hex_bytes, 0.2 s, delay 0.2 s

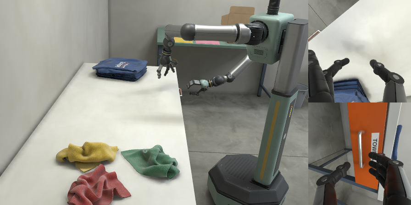R 323 907 2286, -93 37 1, -37 -93 -2, 45, tips 0 -32 145, 23 30 147, 0 30 146, -23 31 147. L 90 711 2039, -12 99 8, -59 -1 -81, 50, tips 0 35 145, 23 -102 129, 0 -33 146, -23 -103 129. Base. Camera 1625, 2 41 91, 100 -5 0

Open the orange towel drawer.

80D8028537FC7F3819A528008008008008008008008008008008008008008008008008008009B1800800800800800800800800800800800800800800800
